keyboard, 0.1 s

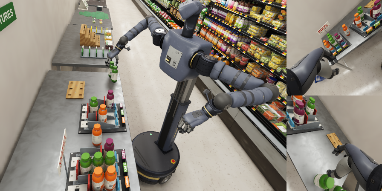R -151 717 1360, 0 100 1, -78 1 -63, 61, tips 15 9 124, 24 84 126, 7 85 125, -10 40 66, -21 39 60. L 303 603 590, 1 100 0, 99 -1 16, 18, tips 15 -30 124, 24 -64 125, 6 -63 125, -10 -41 66, -21 -39 59. Base. Camera 921, 9 59 80, 99 -16 0

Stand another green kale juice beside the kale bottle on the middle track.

R> a3 r1 w16 q2
